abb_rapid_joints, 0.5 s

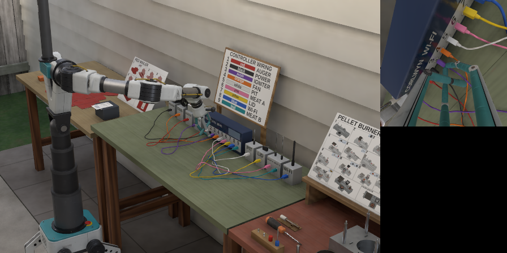R joints 87 50 -103 71 -96 51 21, 718 -319 49, 41 3 -91, -91 -7 -41, 37, tips 0 53 154, 5 9 199, -6 9 199. Torso joints 418. Base. Camera -787 -2753 1330, 45 80 -40, 87 -50 0
MoveAbsJ [86.9,49.9,-102.9,71.1,-96.1,51.4,20.8], vmax, fine, tool0;
g_MoveTo 37.1;
Set_thumb [0.0,53.2,154.5];
Set_index [4.9,9.1,199.0];
Set_middle [-6.1,9.4,198.7];
Set_torso [417.5];
Set_base [0.0,0.0,0.0];

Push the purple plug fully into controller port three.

MoveAbsJ [86.5,50.3,-102.9,71.9,-97.0,50.4,21.7], vmax, fine, tool0;
g_MoveTo 43.6;
Set_thumb [0.0,53.1,154.5];
Set_index [-4.5,-17.2,191.3];
Set_middle [2.1,-16.0,193.5];
